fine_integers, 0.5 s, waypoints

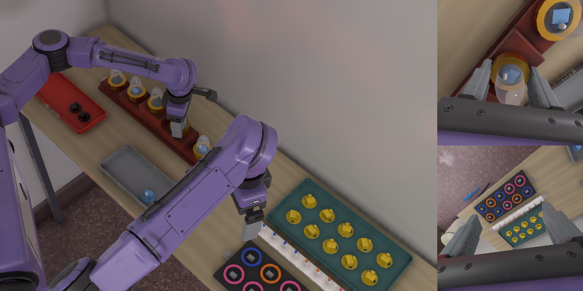R 519 -212 416, 0 0 -100, 0 100 0, 94. L 559 283 76, 0 0 -100, -54 -84 0, 55. Base. Camera 260 -685 1323, 24 55 -80, 94 -35 5
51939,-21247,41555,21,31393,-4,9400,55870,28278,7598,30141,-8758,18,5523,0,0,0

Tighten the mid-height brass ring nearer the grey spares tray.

51958,-21254,41523,25,31401,-9,9400,55881,28289,7598,30192,-8780,47,7023,0,-1,1
